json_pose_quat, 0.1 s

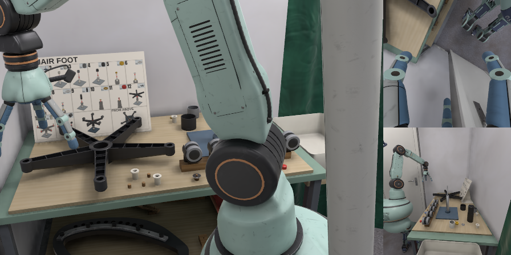R 336 -222 264, 0 0 -100, 0 100 0, 142, tips 0 -82 147, 71 41 147, -71 41 147. Base. Camera 185 511 581, -21 -89 -40, -97 24 -2
{"arm": {"position": [0.336, -0.222, 0.264], "rotation": [0.002, 0.000, -1.000, 0.001], "gripper": 0.142, "thumb": [0.000, -0.082, 0.147], "index": [0.071, 0.041, 0.147], "middle": [-0.071, 0.041, 0.147]}, "base": [0.000, 0.000, 0.000]}

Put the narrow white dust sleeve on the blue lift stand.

{"arm": {"position": [0.333, -0.224, 0.265], "rotation": [0.000, 0.000, -1.000, 0.000]}, "base": [-0.041, -0.024, 0.000]}
